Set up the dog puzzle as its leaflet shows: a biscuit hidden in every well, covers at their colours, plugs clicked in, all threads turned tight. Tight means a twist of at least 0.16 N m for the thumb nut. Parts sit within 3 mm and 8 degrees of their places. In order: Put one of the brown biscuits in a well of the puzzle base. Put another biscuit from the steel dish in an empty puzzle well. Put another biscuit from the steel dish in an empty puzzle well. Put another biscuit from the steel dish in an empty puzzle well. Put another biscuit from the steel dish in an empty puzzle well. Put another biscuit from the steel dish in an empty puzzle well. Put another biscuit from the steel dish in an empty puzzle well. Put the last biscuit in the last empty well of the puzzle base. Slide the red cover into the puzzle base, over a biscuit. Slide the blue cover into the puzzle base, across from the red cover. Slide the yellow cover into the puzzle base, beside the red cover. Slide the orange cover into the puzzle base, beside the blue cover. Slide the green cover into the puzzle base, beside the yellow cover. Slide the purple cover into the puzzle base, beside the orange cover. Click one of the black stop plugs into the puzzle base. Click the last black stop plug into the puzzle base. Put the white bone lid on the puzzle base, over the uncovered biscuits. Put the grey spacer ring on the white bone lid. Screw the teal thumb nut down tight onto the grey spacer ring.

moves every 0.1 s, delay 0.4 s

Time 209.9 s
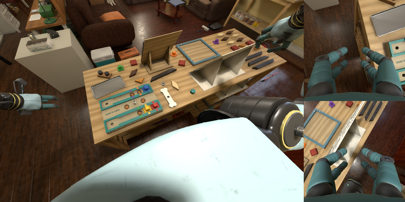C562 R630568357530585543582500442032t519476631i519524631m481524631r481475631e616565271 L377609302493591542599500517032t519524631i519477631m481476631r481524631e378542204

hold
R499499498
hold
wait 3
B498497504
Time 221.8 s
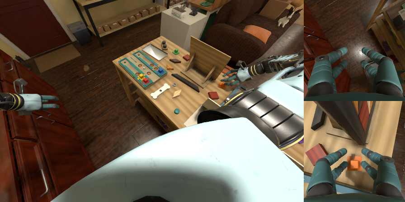C562 R627634363456585529555500584032t519476631i519524631m481524631r481476631e609548297 L377609302493591542599500517032t519524631i519477631m481476631r481524631e378542204

R500515498
R500510498
hold
R499501499
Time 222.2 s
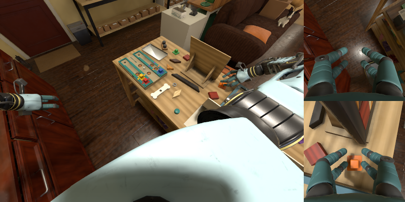C562 R628638363456585529555500584032t519476631i519524631m481524631r481476631e609551297 L377609302493591542599500517032t519524631i519477631m481476631r481524631e378542204

hold
hold
hold
hold
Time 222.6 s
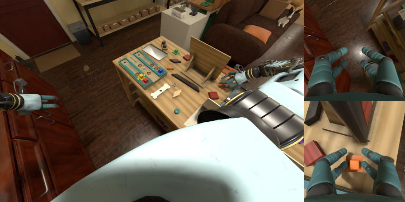C562 R627641363456585529555500584032t519476631i519524631m481524631r481476631e609554297 L377609302493591542599500517032t519524631i519477631m481476631r481524631e378542204

R500500498500499500500t500512500i500489500m500488500r500511500
Rm500487500r500512500
Rt500508500m500491500r500509500
Rt500501498i500497498m500495497r500505498
R499500499t500503498i500494497m500490495r500510496
Rt500505497i500492496m500486494r500513494
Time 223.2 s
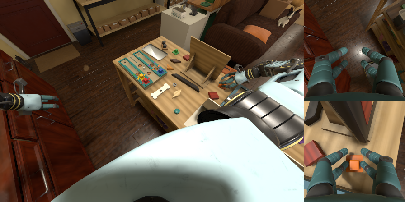C562 R628641363456585529554500584017t519484631i519517631m481518632r481481631e609555297 L377609302493591542599500517032t519524631i519477631m481476631r481524631e378542204

Rt500504498
R499497498
R498487497500499500500
R496475493500495499500
